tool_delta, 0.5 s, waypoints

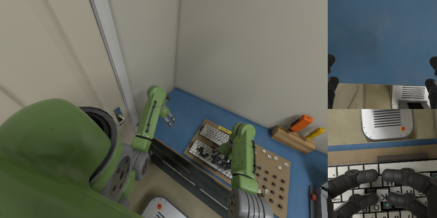R 311 749 237, -22 93 -28, -78 0 62, 3, tips 18 -12 129, 18 8 129, -18 14 132, -18 -14 131. L -6 651 485, 12 98 17, 81 0 -58, 126, tips 18 74 147, 18 -74 147, -18 -74 147, -18 74 147. Base. Camera 784, 0 76 66, 100 0 0

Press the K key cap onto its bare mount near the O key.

R499501504500500500497t500502499i500497498m500491495r500508495 L500500500500498499500 B500501500
